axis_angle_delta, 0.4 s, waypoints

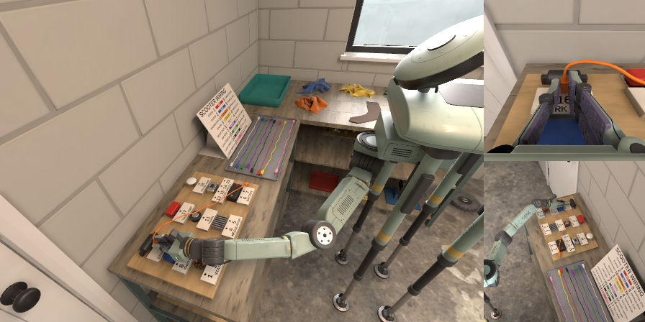R 906 501 61, 94 -1 -34, -1 -100 0, 12. Base. Camera 439 808 812, 28 -71 -64, -94 -33 -5

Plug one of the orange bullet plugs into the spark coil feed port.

position: 0.0 0.0 -0.1; rotation: 0.03 -0.68 -0.73 0.2; gripper: 2.7
base: 0.0 0.0 0.0
